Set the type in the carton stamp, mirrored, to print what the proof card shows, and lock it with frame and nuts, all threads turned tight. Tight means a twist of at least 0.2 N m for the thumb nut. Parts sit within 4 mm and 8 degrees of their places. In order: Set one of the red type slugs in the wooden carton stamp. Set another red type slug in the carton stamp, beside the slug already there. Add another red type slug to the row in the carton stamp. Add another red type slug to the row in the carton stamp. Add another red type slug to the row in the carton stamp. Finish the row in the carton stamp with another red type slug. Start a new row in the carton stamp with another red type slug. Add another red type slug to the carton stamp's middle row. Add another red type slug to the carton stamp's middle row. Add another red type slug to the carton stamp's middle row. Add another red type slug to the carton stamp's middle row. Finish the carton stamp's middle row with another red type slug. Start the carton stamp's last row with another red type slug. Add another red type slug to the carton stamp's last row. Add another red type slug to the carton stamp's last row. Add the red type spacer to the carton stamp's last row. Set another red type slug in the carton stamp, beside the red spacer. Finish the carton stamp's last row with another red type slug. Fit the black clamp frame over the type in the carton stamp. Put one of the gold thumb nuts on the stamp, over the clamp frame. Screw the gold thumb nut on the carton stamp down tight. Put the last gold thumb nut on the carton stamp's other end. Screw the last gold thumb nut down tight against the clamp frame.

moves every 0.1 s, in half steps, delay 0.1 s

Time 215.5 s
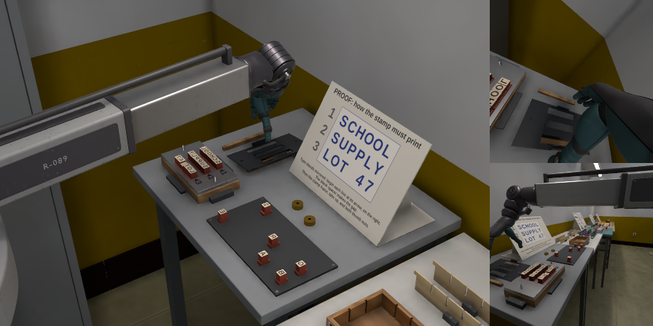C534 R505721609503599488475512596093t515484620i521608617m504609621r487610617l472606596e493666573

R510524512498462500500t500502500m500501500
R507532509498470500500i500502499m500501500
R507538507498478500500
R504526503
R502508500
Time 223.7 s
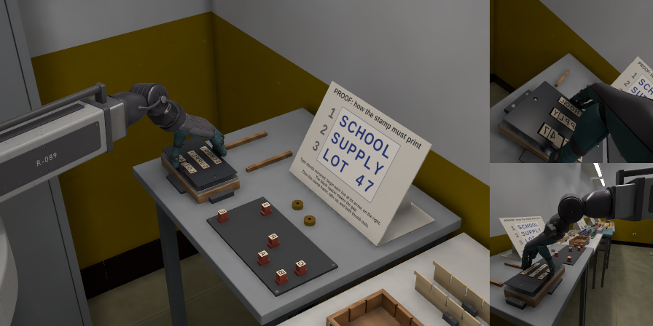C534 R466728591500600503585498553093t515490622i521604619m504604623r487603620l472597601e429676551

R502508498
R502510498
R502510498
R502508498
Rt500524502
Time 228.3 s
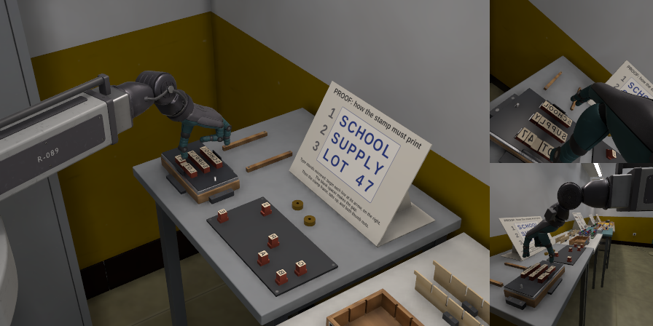C534 R472720587500600503584498554089t515495622i524599621m506600623r491531578l481532571e433669549

R561508454500484500500t500510500i500490502m500490500
R575524444500482500500t500511499i500490501m500490499
R580528439498482500500t500510500i500489501m500489500
R582516437498480500500t500508500i500489500m500489500
R582504437500480500500t500507500i500489500m500489500
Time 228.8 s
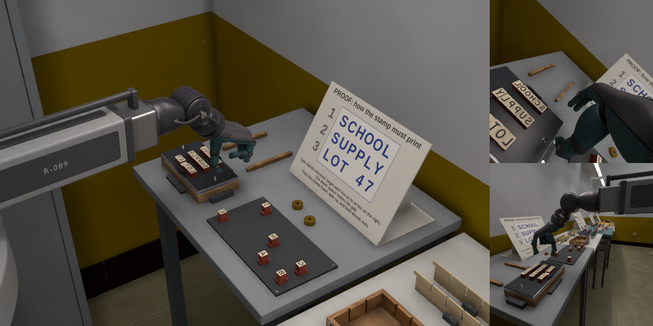C534 R489724574500600502575499566057t515511622i524583623m506583623r491531578l482532571e449672537

R582500437500480500500t500506500i500492500m500495500
R582500437498480500500t500506500i500496500m500494500
R582500437498480498500t500506500i500497500
R582500437498480498500t500498499i500496499m500498499
R582500437498480500500t500508498i499492499m500493498r500500497l501500498
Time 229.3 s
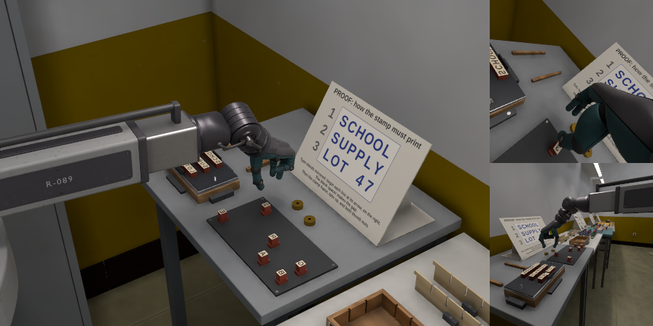C534 R510724557500600501562499579037t515520622i524572623m506573623r491531578l482532571e471672523

R577500442500482500500t500501500i499500500m500499500r500500499l500501500
R568500449500484500500t500500501i500502501r500500501
R552502459498486498500t500500501r500500501
R536508473t500506499i500498500m500498500l501500500
R520518485500496500500t500503500i500500499m500501500l501500500
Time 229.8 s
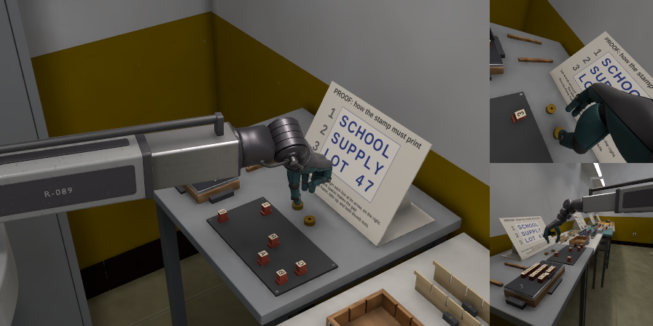C534 R527725544500600500549500587035t515522622i524571623m506571623r491531578l481533570e491672511

R509528491m500501500
R505536497i500502500
R502540500
R502534500
hold
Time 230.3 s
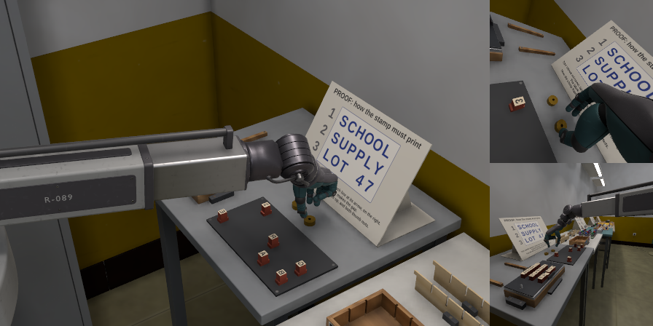C534 R528733543500600500548500588033t515524622i523571623m506572623r491531578l482532570e495679509

hold
hold
hold
R500514498500498500500
R501528496
R501528496
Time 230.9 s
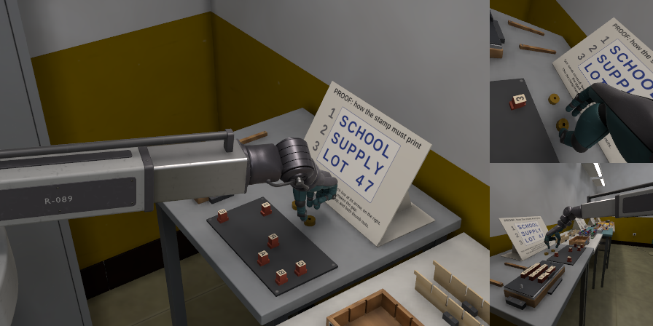C534 R528735543500600500548500588033t515524622i523572623m506572623r491531578l482532570e495681509

R502520498t500502500i500498500m500498500
Rt500506500i500494500m500495500
R500504500
Rt500505500i500494500m500495500
Rt500501500i500498500m500499500
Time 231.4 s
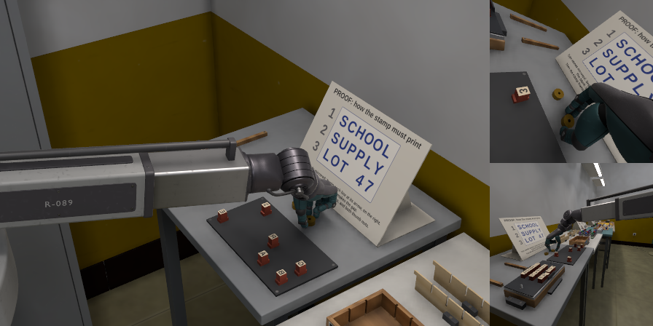C534 R528739542500600500547500588024t515528622i523567623m506568623r491531578l482532570e495685509

Rt501510497i500494499m500495498r500500498l501500499
Rt501514495i499493498m500493497r500499496l501499496
Rt501511496i499495498m500495498r500499496l502499496
Rt501511496i499495498m500494498r500499496l502499496
Rt501512496i499494499m500493498r500499496l502500496
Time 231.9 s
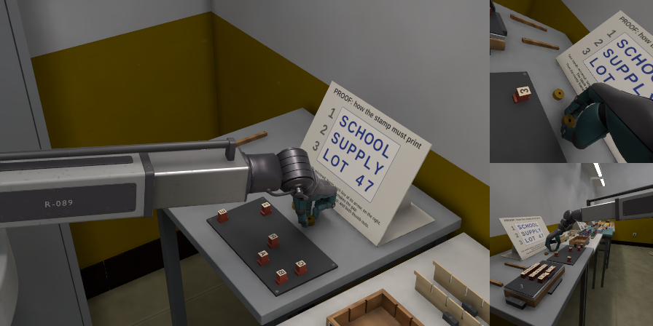C534 R528739542500600500547500588018t516531621i524564623m506566622r492531575l482532567e495685509

Rt501514495i499492498m500492497r500499496l501499496
Rt501515495r500499496l501499496
R502498500t501514495r500499496l500499496
R502486500r500499496
R500472498r500499496l500500498
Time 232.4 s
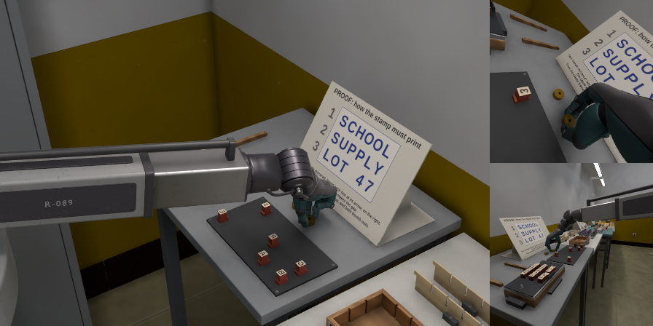C534 R528739542500600500547500588018t515531621i524563622m506566622r492529570l484530561e495685509

R500454498i499494499r500500496l501501498
R500440502500498500500
R491442507498494500500
R482452510500490500500t501513495r500500497
R467472517500484500500
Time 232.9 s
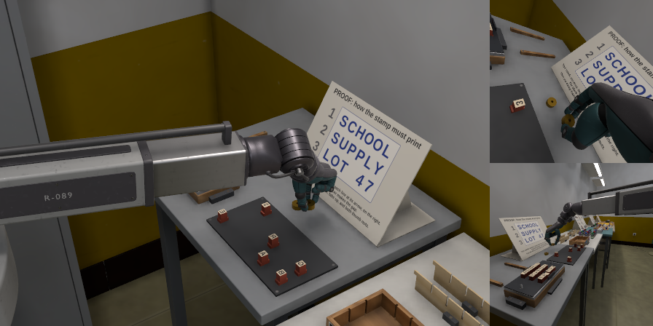C534 R527728543500600500546500589018t515532621i524564623m506566622r492529566l484531557e494675509

R452490525500476500500
R436500537500468500500
R423500545500462502500
R416500548500458502500t501516495i499492498m500491497
R414500548502456502500t501517494i498491498
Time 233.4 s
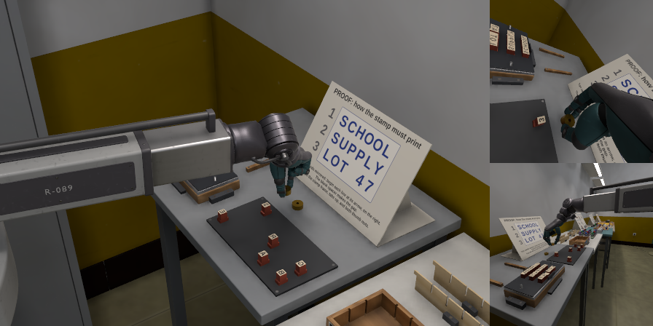C534 R513724551501600499524500597018t515531621i524563623m506566622r492528565l484531557e487672515

R414500548502458500500t502518493i498490497m499490496
R414500550500458502500
R414500548500456502500t502517494i499491498
R418500547502458502500
R429500540502464502500t502518494i499490498
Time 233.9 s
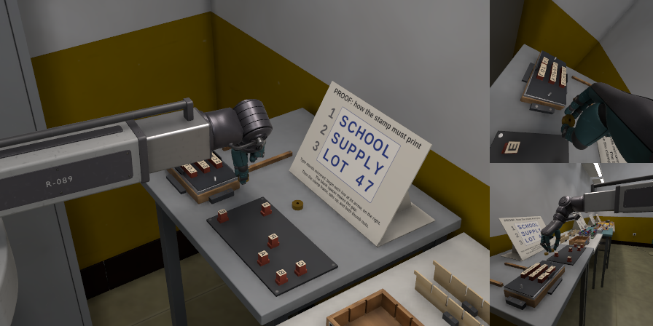C534 R490724564501600499485501599017t515532621i523563623m505565622r492528565l484531557e476672526

R443502534500470502500
R462502523500480502500t501517494m500491497
R478504513500488502500t501515494i498492497
R489506505t501514495i498492498m500492497
R496508501502496500500t501511497i499494499m501494498
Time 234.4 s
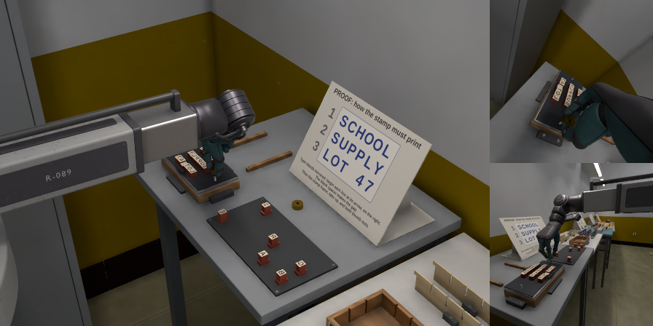C534 R477724572500600499463501593017t515532621i524563623m505565622r492528565l484531557e469672534

R500506500502498500500t501511496
hold
Rt501511496
Rt501510497i499496499m499495498
R502500498500494500500t501507498i499498499m499496499
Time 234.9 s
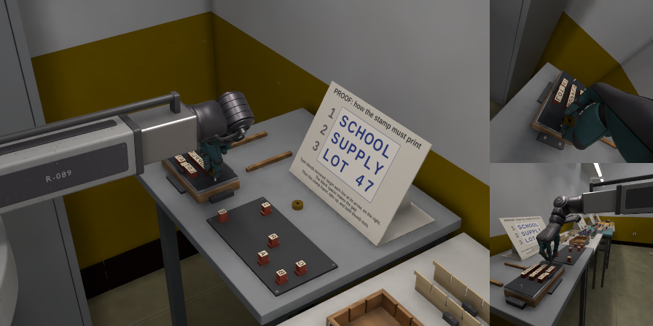C534 R476726572500600500461500592018t515531622i524562623m507565622r492528565l484531557e469673535

R503502496500462500500l500500501
R503506494500426500500
R505508497500408500500t500508498i500497499
R504508499500404500500t500509497i500496499
R504504499500404500500t501510497i499495499m500495498
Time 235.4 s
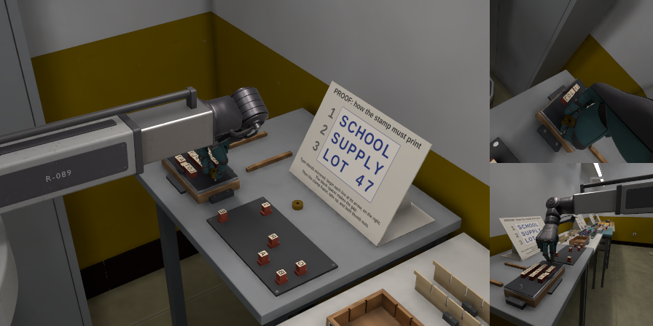C534 R476727571501600500426500567019t515530622i523563623m506566623r492528565l483531557e478674542

R506502499498410502500t501513496i499494499m500493498
R504500501498442502500t501514495i499493498m500492497
R500500500
R498500498500496500500t501513496m500493497
hold
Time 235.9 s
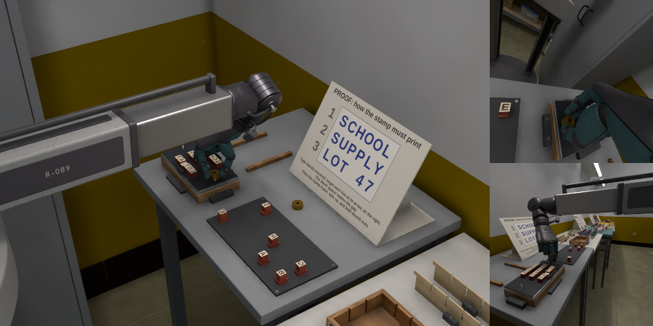C534 R476728571500600500401500514018t515531621i524563623m506565623r492528565l483531557e484675556

R502502498t502514495i498493498m500492497
Rt502515495i498492498
R502506498
R502508498t502516494m500492497
hold
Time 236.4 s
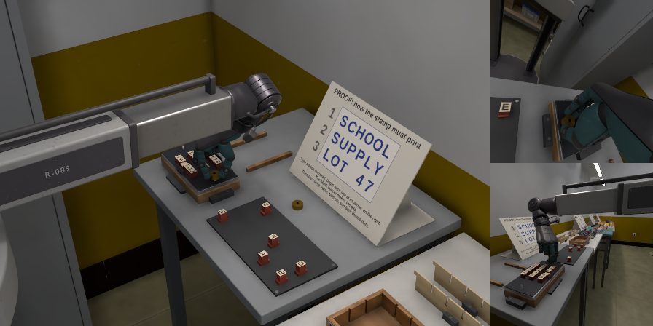C534 R477728571500600500401500513018t515531622i523563622m506565622r492528565l483531557e484676556

hold
hold
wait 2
R500498500500548500500
R498498500500598500500
R498498498500622500500t501515495
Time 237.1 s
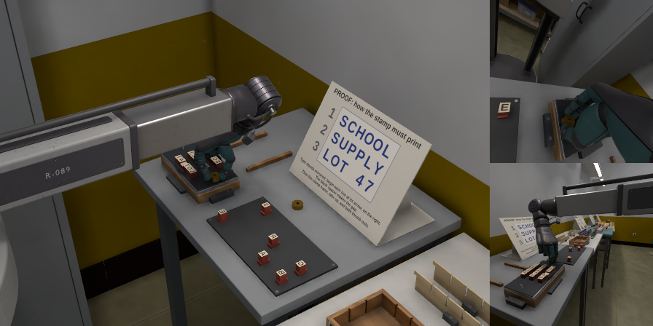C534 R477729571501600500403501525018t516531622i523563623m506565622r492528565l483531557e484676554

R500498500500624500500
R500500500502626500500
R500500500502626500500
R500500500500624500500
R500500500500624498500
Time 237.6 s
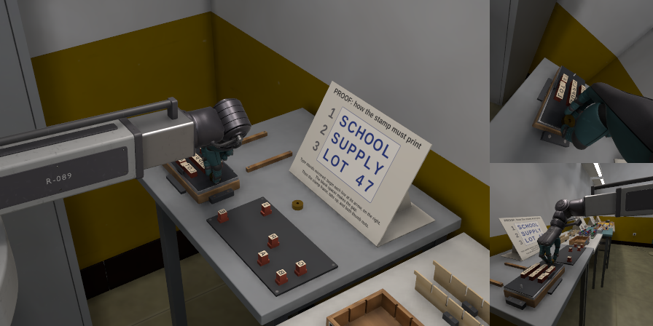C534 R476729572499600499480501598018t515531622i523563623m506565622r492528565l483531557e465676533

R502500498500616498500
R502500498501608496500
R502500498500604498500
R502500498498604498500t501513495i499492498
R504502499498608498500
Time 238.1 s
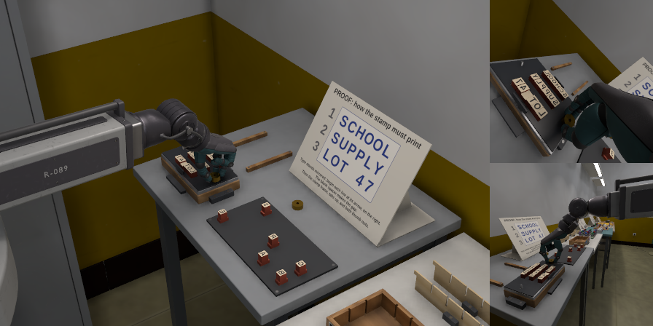C534 R476729572498600500573501568018t515532622i523563623m506566622r492528565l483531557e440675534

R504502499498614498500
R504500499496620497500
R506500499496624499500t502515495m500491497
R506500499496626499500
R505500497496626499500
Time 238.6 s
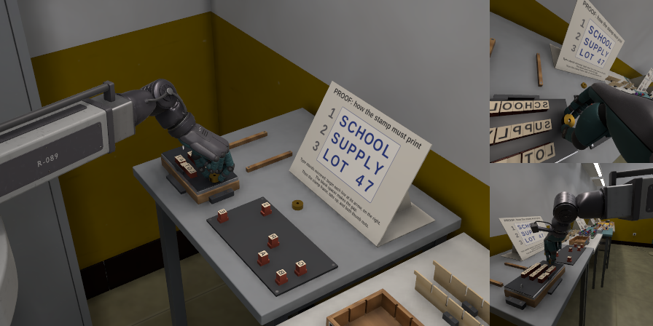C534 R477729572499600501592501462018t515531622i524563622m506565622r492528565l483531557e436676562

R505500497496626501500
R505500497498626502500
R502500498498610502500t501511497i499495499m500495498
R502500498498564502500t500503500i500499500m500499500r500500499l501500500
R502498498497522504500t500499500i500501500m500501500r500500501l499500500
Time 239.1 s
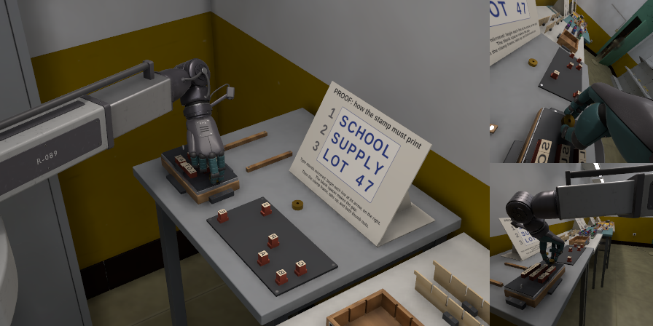C534 R477729572501600501520501402018t515531622i524563623m506565622r492528565l483531557e452676578

Rr499500500l500500501
Rt501499500i500501500m500501500r500500499l500500501
Ri500501500r500500499l501500500
Rt500497500i500504500m500503500
Rt500496500i500504500m500504500
Rm500503500r500500501l500500502
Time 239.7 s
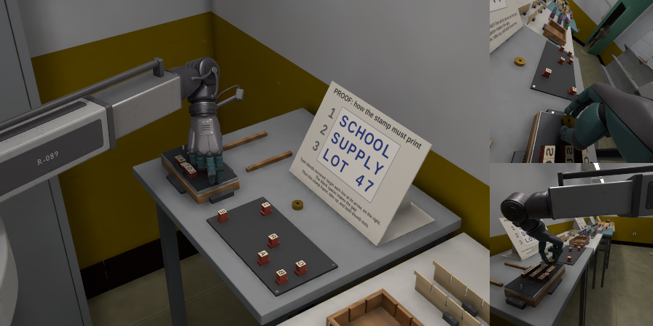C534 R477729572500600500510500401025t515527622i524566623m506568623r492528565l483531557e455676580

Ri500503500r500500505l500499505
Rr499502509l500500508
Rl500500505
Ri500501500m500501500r499501505l499502509
Rr500501505
